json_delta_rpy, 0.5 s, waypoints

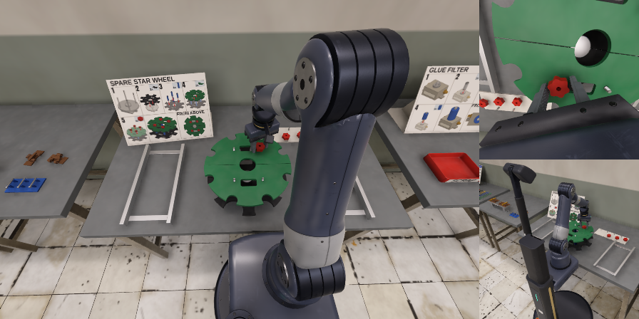R 473 50 167, 0 0 -100, -38 93 0, 44. Base. Head -3 54. Camera 14 150 734, 58 -3 -81, -5 -100 0

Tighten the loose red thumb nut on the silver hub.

{"arm": {"position": {"x": 0.2, "y": -0.4, "z": 0.0}, "rotation": {"roll": 0.0, "pitch": 0.1, "yaw": 48.0}}}
